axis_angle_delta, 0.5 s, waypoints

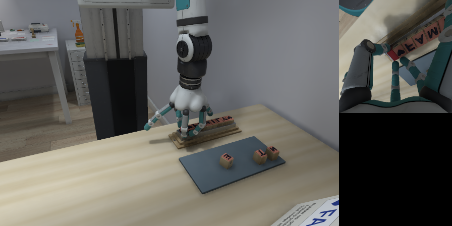R 483 177 48, 0 -1 -100, 98 17 0, 30, tips 0 -32 147, 111 -36 130, 11 15 147, -11 15 147, -111 -36 130. Camera 995 -22 441, -82 23 -52, 25 97 4

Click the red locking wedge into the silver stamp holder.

position: 0.0 0.0 0.0; gripper: 2.1; thumb: 0.0 0.6 -0.1; index: 0.0 0.0 0.0; middle: -0.2 -0.3 0.0; ring: 0.3 -0.3 0.0; little: 0.0 0.0 0.0
